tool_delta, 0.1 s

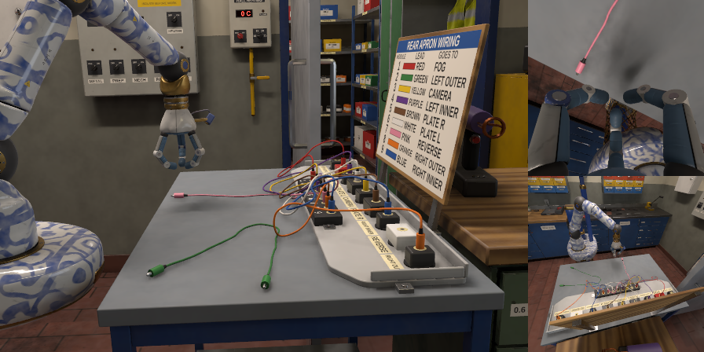R -215 253 1222, 1 100 0, 7 0 -100, 24, tips 0 -20 133, 17 10 133, -17 10 132. Base. Camera 1203, -1 22 97, 100 3 0

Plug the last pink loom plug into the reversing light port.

R486457518500498501500t500500501i501501500m500500500 B500500500
